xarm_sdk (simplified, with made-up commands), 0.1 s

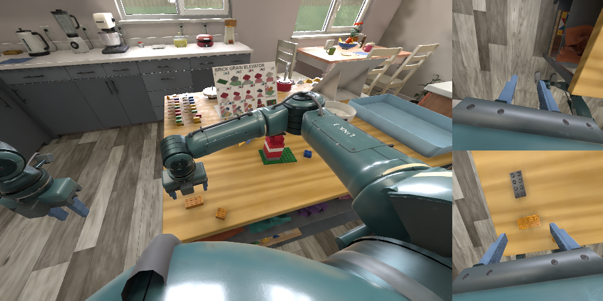R 400 -11 899, 16 -1 -99, -3 -100 0, 88. L 417 294 931, 0 1 -100, -17 -99 -1, 41. Base. Head -20 44. Camera 107 -28 1338, 68 -25 -69, -34 -94 0
right.set_servo_cartesian([400.4, -10.6, 898.6, 179.7, -9.2, -1.7])
right.set_gripper_position(676)
left.set_servo_cartesian([417.0, 294.4, 930.6, -179.4, 0.0, -9.6])
left.set_gripper_position(321)
base.move(0.0, 0.0, 0.0)
head.move(-20.0, 43.7)

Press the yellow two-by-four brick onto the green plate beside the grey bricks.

right.set_servo_cartesian([400.4, -10.6, 873.6, 179.9, -9.3, -1.8])
left.set_servo_cartesian([416.9, 294.3, 930.6, -179.4, 0.0, -9.6])
base.move(-0.1, 0.1, 0.0)
